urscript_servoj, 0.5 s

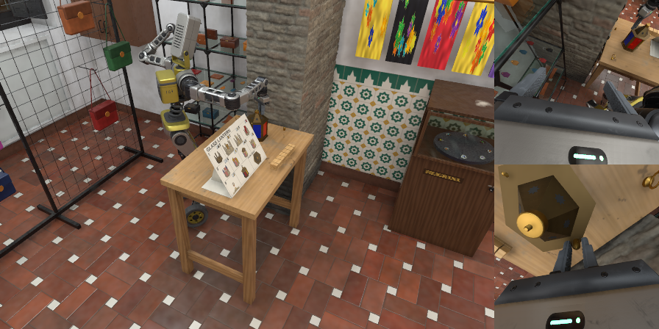R joints 89 57 -85 94 -90 93 -155, 472 -306 151, 1 0 -100, -20 98 0, 20. L joints 94 132 -39 131 -35 81 -21, 205 335 406, 66 -41 -63, -58 -81 -9, 110. Torso joints 427. Base. Camera -317 -2187 1223, 28 76 -59, 94 -35 -1
servoj([1.5588, 0.9986, -1.4920, 1.6360, -1.5732, 1.6312, -2.7044]) # right
rq_move(209) # right
servoj([1.6436, 2.3105, -0.6738, 2.2846, -0.6040, 1.4201, -0.3667]) # left
rq_move(0) # left
set_torso([0.427])
set_base([0.000, 0.000, 0.0000])

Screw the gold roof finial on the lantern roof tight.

servoj([1.5593, 0.9979, -1.4931, 1.6382, -1.5764, 1.6326, -2.7032]) # right
rq_move(255) # right
set_base([0.000, 0.000, -0.0001])
